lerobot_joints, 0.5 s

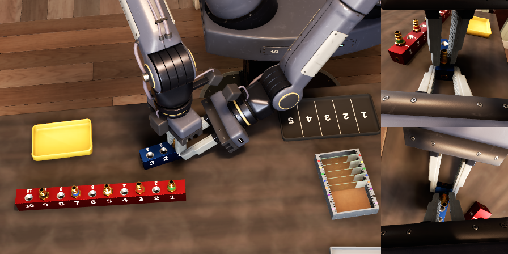R joints 42 30 40 103 -47 60 -102, 440 -319 46, -1 0 -100, 85 53 -1, 16. L joints -37 70 3 93 137 31 6, 432 -305 19, 24 -88 -41, -96 -26 0, 30. Torso joints 462. Camera 1127 -317 1074, -57 2 -82, 9 100 -3
{"right_j1.pos": 42.3, "right_j2.pos": 30.2, "right_j3.pos": 40.0, "right_j4.pos": 103.3, "right_j5.pos": -46.6, "right_j6.pos": 60.1, "right_j7.pos": -101.9, "right_grip.pos": 14, "left_j1.pos": -37.0, "left_j2.pos": 70.1, "left_j3.pos": 3.5, "left_j4.pos": 92.5, "left_j5.pos": 136.8, "left_j6.pos": 30.9, "left_j7.pos": 5.8, "left_grip.pos": 27, "t1.pos": 461.5}

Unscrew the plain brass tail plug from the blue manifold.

{"right_j1.pos": 43.1, "right_j2.pos": 30.8, "right_j3.pos": 40.9, "right_j4.pos": 103.2, "right_j5.pos": -47.2, "right_j6.pos": 60.4, "right_j7.pos": -107.7, "right_grip.pos": 28, "left_j1.pos": -37.1, "left_j2.pos": 70.1, "left_j3.pos": 3.4, "left_j4.pos": 92.6, "left_j5.pos": 136.9, "left_j6.pos": 31.0, "left_j7.pos": 5.7, "left_grip.pos": 0, "t1.pos": 462.0}
